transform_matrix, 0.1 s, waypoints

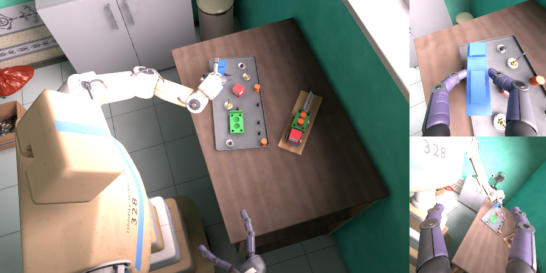R 310 -180 336, -24 96 -16, 87 28 41, 126, tips 0 -74 146, 0 74 147. L 495 471 82, 32 65 -69, 91 -42 2, 35, tips 0 26 146, 0 -25 146. Base. Camera 274 -342 1257, 7 43 -90, 96 -28 -6
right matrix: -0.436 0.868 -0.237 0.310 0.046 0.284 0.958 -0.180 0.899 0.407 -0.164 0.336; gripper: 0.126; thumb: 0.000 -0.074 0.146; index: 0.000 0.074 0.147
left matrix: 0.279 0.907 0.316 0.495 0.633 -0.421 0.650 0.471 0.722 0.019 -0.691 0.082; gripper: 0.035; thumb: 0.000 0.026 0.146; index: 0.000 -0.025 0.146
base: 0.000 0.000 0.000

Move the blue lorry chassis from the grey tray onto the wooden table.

right matrix: -0.438 0.868 -0.235 0.310 0.047 0.284 0.958 -0.180 0.898 0.408 -0.165 0.336
left matrix: 0.410 0.786 0.463 0.468 0.545 -0.618 0.566 0.416 0.731 0.020 -0.682 0.102; gripper: 0.020; thumb: 0.000 0.009 0.140; index: 0.000 -0.002 0.138
base: 0.000 -0.001 0.000
